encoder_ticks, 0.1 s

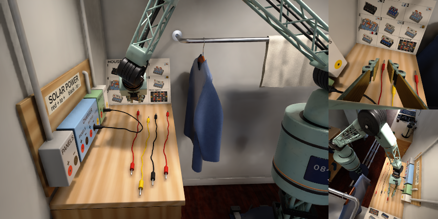R joints 78 48 104 103 -51 -37, -47 -860 121, -71 -30 -64, -39 92 0, 31. Torso joints 195. Base. Camera 935 -405 541, -87 -26 -41, -28 96 -2
2935,2588,3229,3222,1470,1624,31,195,0,0,2048

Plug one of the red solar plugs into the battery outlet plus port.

2941,2628,3209,3220,1453,1659,31,195,0,0,2048
